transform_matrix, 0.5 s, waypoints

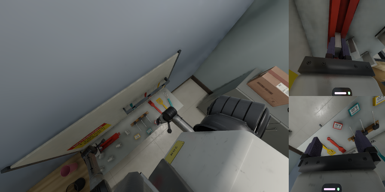R 139 -216 209, -6 22 -97, 57 81 14, 94. L 419 332 45, 0 0 -100, -98 18 0, 14. Base. Camera 197 -42 1036, 24 -27 -93, -75 -66 0
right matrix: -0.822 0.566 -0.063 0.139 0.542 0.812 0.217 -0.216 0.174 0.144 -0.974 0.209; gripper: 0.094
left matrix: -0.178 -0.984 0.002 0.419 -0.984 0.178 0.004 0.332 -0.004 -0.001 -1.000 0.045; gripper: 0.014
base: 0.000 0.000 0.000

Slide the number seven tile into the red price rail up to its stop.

right matrix: -0.822 0.566 -0.064 0.139 0.542 0.812 0.216 -0.217 0.174 0.143 -0.974 0.209
left matrix: -0.177 -0.984 -0.001 0.420 -0.984 0.177 -0.001 0.336 0.001 0.001 -1.000 0.045; gripper: 0.024
